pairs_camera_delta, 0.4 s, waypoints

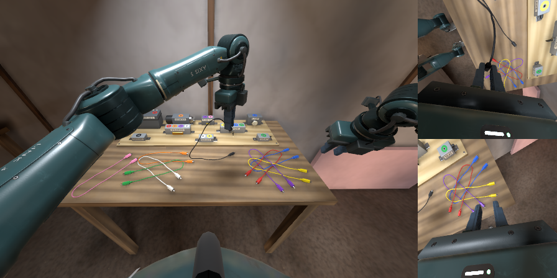R 383 35 436, 11 46 88, 97 16 -20, 26. L 67 -48 461, 5 80 59, 51 -53 68, 13. Base. Head 0 38. Camera 511, 0 -79 -62

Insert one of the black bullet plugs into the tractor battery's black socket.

R: position x=+0 y=+0 z=+0 | L: position x=-19 y=-35 z=-49 rotation rx=+6.3 ry=+6.7 rz=+15.1 grip=-13 | base forward=+0 left=+0 turn_left=+0.0
